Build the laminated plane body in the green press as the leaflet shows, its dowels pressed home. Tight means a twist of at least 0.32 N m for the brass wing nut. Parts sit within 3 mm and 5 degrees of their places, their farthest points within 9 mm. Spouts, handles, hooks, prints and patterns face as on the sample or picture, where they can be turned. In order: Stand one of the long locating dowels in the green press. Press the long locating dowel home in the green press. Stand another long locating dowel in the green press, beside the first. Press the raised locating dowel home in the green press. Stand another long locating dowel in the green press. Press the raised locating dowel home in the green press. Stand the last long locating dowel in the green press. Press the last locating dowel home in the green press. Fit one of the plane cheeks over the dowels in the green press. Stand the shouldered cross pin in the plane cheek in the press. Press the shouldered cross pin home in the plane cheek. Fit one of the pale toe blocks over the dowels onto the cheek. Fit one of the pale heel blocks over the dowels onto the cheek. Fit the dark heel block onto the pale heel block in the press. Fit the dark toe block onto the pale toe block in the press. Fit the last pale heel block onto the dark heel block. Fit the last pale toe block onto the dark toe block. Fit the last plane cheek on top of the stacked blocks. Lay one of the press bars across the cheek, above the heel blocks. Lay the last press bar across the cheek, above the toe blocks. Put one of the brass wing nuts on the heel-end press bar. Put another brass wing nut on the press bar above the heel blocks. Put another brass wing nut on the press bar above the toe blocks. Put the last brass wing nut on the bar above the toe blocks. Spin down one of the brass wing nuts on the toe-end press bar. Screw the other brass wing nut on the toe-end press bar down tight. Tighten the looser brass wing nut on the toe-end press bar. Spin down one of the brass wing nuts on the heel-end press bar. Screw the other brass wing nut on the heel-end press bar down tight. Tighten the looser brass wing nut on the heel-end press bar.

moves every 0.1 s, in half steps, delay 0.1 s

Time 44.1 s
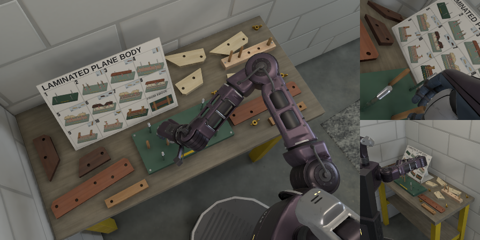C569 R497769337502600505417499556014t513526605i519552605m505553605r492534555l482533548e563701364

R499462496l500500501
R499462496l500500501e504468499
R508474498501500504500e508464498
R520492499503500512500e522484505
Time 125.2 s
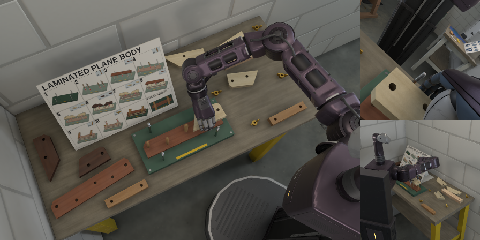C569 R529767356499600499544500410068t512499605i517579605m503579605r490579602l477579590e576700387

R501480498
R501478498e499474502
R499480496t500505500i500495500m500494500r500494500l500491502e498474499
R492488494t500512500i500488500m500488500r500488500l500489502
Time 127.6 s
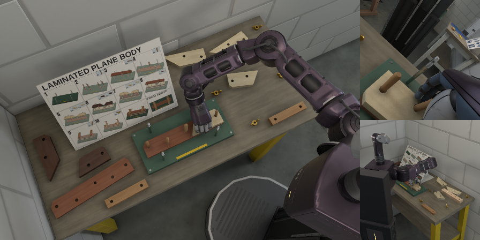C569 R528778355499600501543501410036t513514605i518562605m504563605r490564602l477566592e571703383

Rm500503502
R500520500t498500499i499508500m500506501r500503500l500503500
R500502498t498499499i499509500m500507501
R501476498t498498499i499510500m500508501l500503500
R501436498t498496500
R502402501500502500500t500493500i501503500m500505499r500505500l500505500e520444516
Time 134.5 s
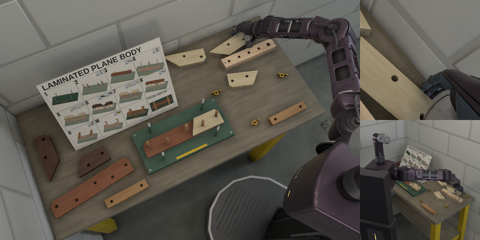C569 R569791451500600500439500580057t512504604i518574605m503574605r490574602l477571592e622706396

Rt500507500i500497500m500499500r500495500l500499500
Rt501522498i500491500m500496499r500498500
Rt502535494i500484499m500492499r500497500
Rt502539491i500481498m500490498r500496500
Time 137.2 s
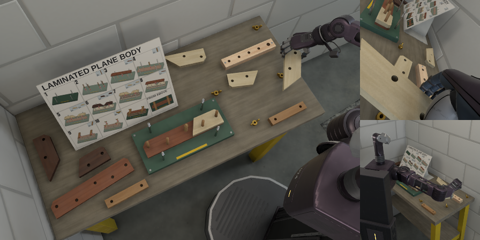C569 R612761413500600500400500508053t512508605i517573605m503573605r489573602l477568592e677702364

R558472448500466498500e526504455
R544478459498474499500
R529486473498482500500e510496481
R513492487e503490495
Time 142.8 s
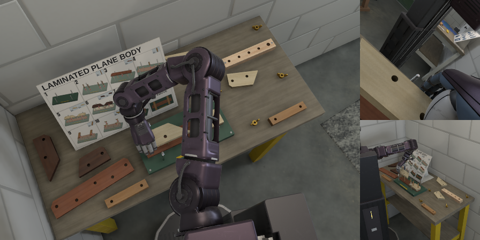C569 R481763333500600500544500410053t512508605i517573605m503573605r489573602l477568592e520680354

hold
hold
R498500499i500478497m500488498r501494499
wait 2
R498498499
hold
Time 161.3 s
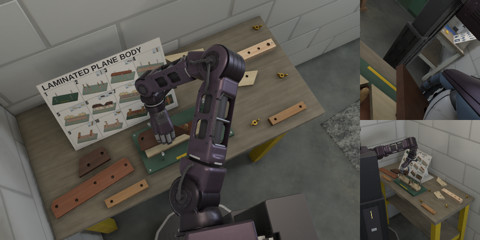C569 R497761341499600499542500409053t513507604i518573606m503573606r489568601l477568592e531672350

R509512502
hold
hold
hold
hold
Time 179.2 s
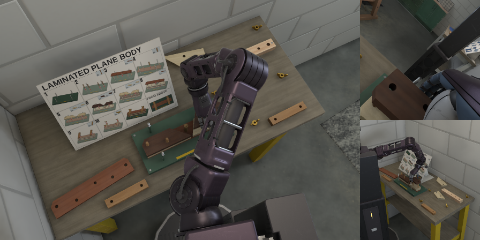C569 R529763357500600500544500410053t512507605i518572605m503572605r490572602l476574592e543668345

R500500498
hold
R498502499
R497506497501498498500t501528495r500495500
R497508497501496498500
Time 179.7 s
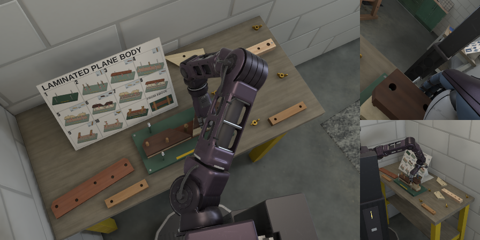C569 R529764357500600500545500410053t512507605i518572605m503572605r490572602l476574592e542668345

R497510497501496498500
R497510497501496498500
R500510498501498498500
R500510498
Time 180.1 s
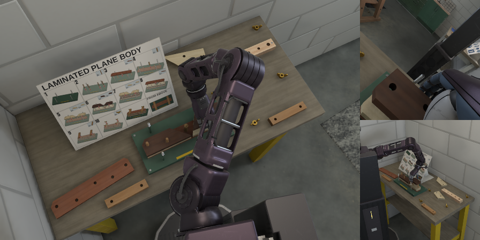C569 R529766357502600501547500412053t512507605i518572605m503572605r489572602l476574592e541669346

R500510498
R500508498
R498498499
hold
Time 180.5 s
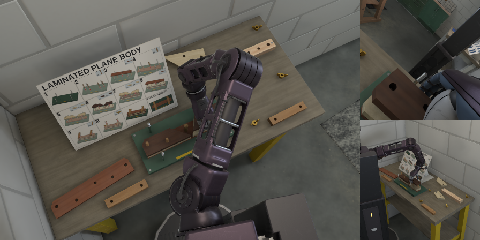C569 R529768357502600501547500412053t512507605i518572605m503572605r489572602l476574592e540670347

hold
R499496496
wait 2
Rt501521497i500488499m500494499r500496500
Rt500507500i500496500m500498500r500499500
Rt500499500i500501500m500501500r500501500l500501500
Rt500497500i500503500m500503500r500503500l500503499
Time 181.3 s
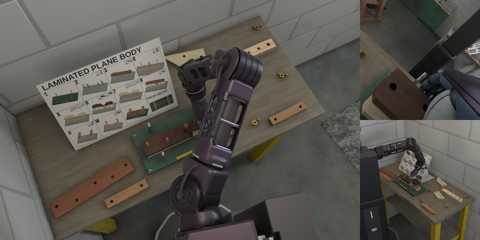C569 R529768357502600502547500412055t512506604i518573605m503573605r489572602l476574592e540670347

Rt500496500i500505500m500505500r500505500l500505498
Rt500493500i500507500m500506500r500506500
Rt500495500i500503500m500503500
Rt500498500l500503499
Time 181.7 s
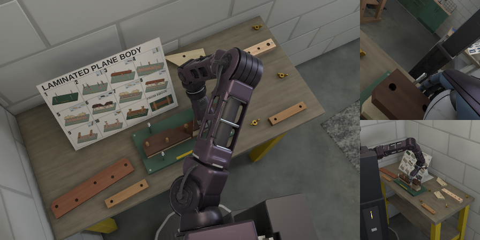C569 R529767357502600501547500412066t512500605i518579606m503578605r489578602l477576591e540670347

R498498499t500501500
R498490499i500499500
R500482498
R499478496t500501500
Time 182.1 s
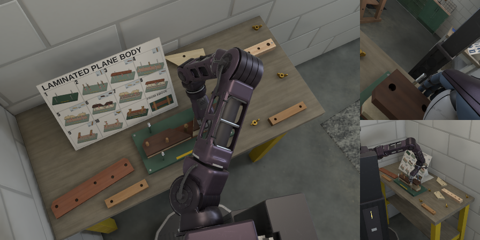C569 R529766357502600501547500412066t512499605i518578606m503578605r489579602l477579590e540670347

R497482497t500505500i500496500m500495500r500495500l500496502
R493490496498502500500
R488496494499504502500t500510500i500491500m500490500r500490500l500491501
R488500493499506504500t500503500i500499500m500499500r500495500l500496500
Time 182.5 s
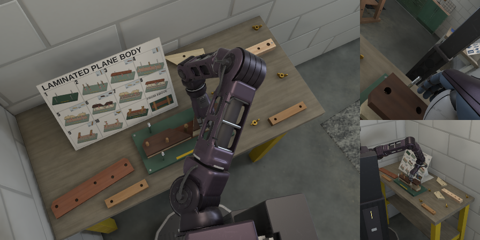C569 R529763356502600501546500411058t512504605i518575606m503574605r489575602l477576591e541668345

R490500492t501511500i500495500m500497500r500495500l500496500
Rt500504500i500496500m500495500r500495500l500497500
R495498497500502500500i500496500m500495500l500496500
Rt500502500i500496500m500495500
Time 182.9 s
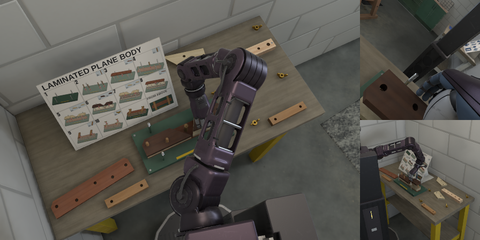C569 R527763356500600501544500410044t513512605i518569606m503569605r489568602l477569592e542668345

Rt500501500i500499500m500499500r500497500l500497500
Rt501509499i500495499m500498499
Rt500502500i500497500m500498500
Rt500509498i500494499m500496499
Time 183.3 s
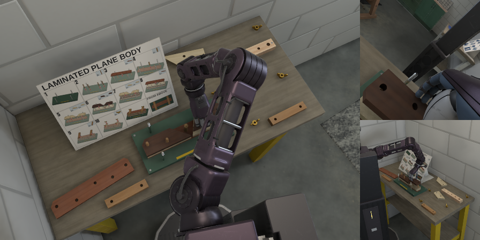C569 R527763356500600500543500410037t513516604i518565605m503566605r489564602l477566592e542668345

R499508496t499498500i500499500m500498500
R499526496
R500542498t500496501
R500554498t500497501i500502501m500501501
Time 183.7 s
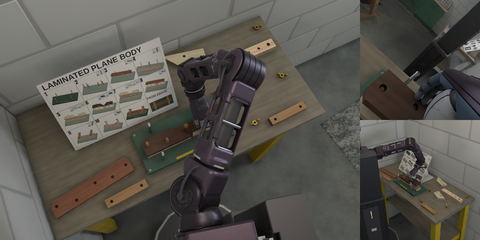C569 R527766355500600500543500410033t512517604i518562605m503563605r489564602l477566592e542669346

R498554499
R498552499
R496540499m500503501
Ri500502500
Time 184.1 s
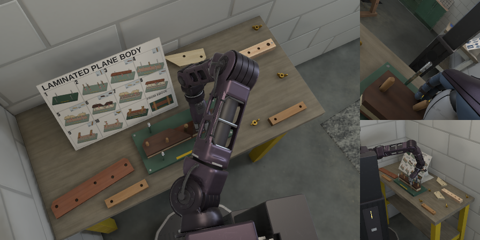C569 R528774355500600500543500410035t513515604i517562605m503562605r489564602l477566592e539675349

Rt500499500i500503500
Ri500504500m500503501
Ri500504501
R496518501t500497501i500508501m500506502r500503500l500503500
R496500501t500496501i500508501m500507502
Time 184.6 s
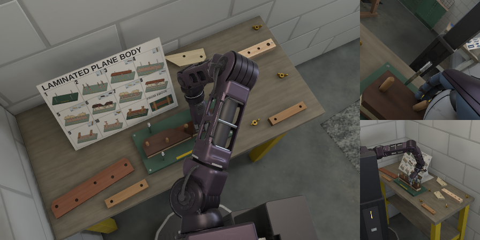C569 R528774355501600501543501410035t513515604i518562604m503563604r489564602l477566592e539676349

R496476501t499491501i500513501m501512502r500507500l500506500
R496440501498506500500t499489500i500513500m501513501r500506500
R499414502500512500500t500494500i500504500m500506500r500505500l500505500e521448475
R497420513500524500500t500491500i500506500m500507499r500510500l500507499e517458477
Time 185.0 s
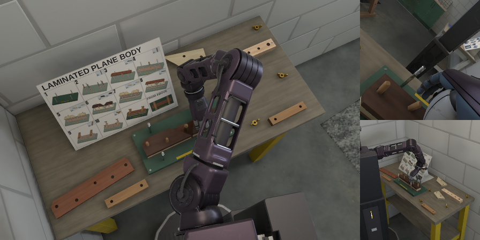C569 R527765357500600500540500408058t512505605i518576605m504576606r489571602l477572592e542669346

R493442524500536500500r500509500e511480487
R491468531500542500500m500504499l500505498
R493486530500542500500l500504499
R494498528500540500500
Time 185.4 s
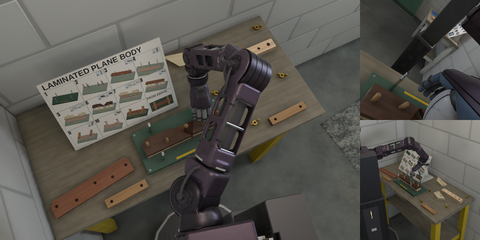C569 R526757362500600500518500402068t512499605i518580606m504580605r489580602l477578591e544667344

R494502526500540500500
R492506529500542500500
R492510529500542500500
R492512529500540500500e496524509
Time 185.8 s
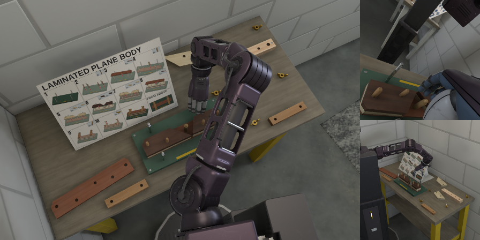C569 R525757368500600500489500401069t512499605i518580606m504580605r489580602l476581589e545671345

R492510529502540500500e500524508
R492510529502540500500e513532503
R494510528502540500500e517536502
R494510528500540500500e515536501
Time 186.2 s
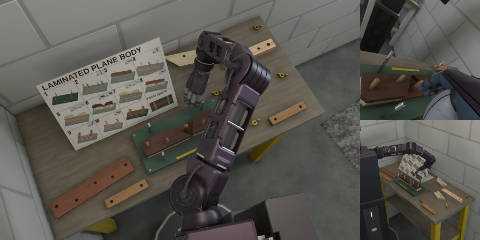C569 R524760374500600500461500408069t512499605i518580606m504580605r489580602l476581589e546676346

R494510528500542500500e515536501
R492510529500542500500e511534502
R492510527502540500500e515536501
R492510527502540500500e514534499
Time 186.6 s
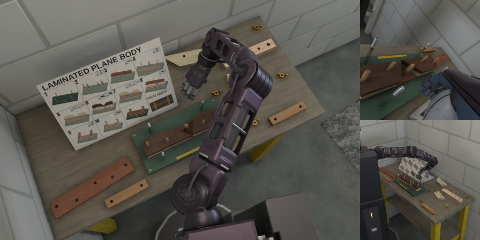C569 R523762381500600499436500423069t512499605i518580606m504580605r489580602l476581589e550683346

R494510528502542500500e516534496
R494510528500540500500e512536497
R492510529500540500500e513538495
R492510529500540500500e511532493
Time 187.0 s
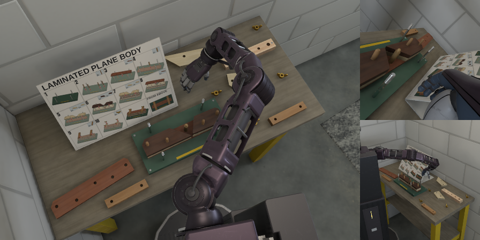C569 R522764387500600499417500445069t512499605i518580606m504580605r489580602l476581589e553690345

R492510529502542500500e513528495
R494510526502542500500e509526496
R494510526502540500500e509528496
R492508529500540500500e506526492
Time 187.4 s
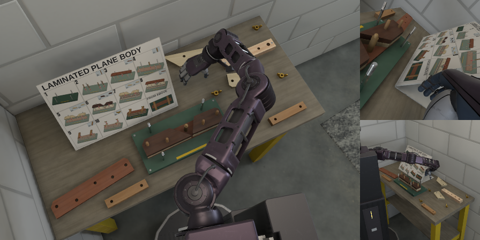C569 R521767393500600500404500471069t512499605i518580606m504580605r489580602l476581589e556695344

R492510529500542500500e507530494
R492510529500542500500e505526495
R492510527502540500500e503518497
R492508529502540500500e498506500
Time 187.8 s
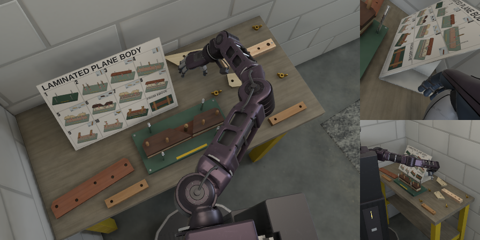C569 R519769400500600499400500500069t512499605i518580606m504580605r489580602l476581589e557701343

R492510529502540500500e495502503
R494510528500540500500e492496502
R492510527500540500500e493502504
R494510526502540500500e495504503
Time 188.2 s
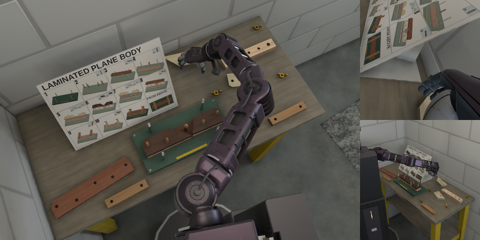C569 R518771406500600499404500529069t512499605i518580606m504580605r489580602l476581589e557701343

R492510529502542500500e493506504
R494508528502542500500
R492510529500540500500
R492510529500540500500
